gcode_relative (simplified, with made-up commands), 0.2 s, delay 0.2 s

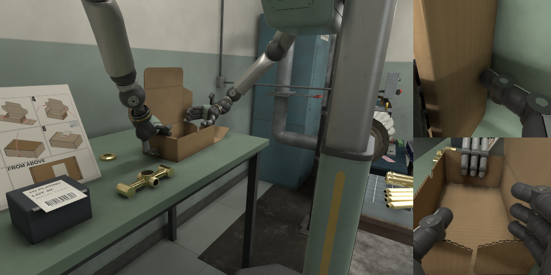R 475 -102 97, 2 99 -14, 98 2 21, 60, tips 0 -40 145, 23 37 146, 0 37 147, -23 36 147. L 457 153 31, 2 -47 -88, -4 88 -47, 17, tips 0 6 142, 23 -28 146, 0 -28 146, -23 -28 146. Base. Camera -156 791 336, 52 -81 -28, -84 -55 2

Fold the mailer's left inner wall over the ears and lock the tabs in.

T1 G91 G1 X0.0 Y0.0 Z0.0 A0.0 B0.0 C0.0 S59.4
T1 M100 (thumb) 0.0 2.2 0.7
T2 G91 G1 X0.1 Y-1.6 Z21.1 A6.6 B0.9 C0.1 S62.8
T2 M100 (thumb) 0.0 21.5 0.1
T2 M100 (index) 0.0 -5.7 0.0
T2 M100 (middle) 0.0 -5.7 0.0
T2 M100 (ring) 0.0 -5.8 0.0
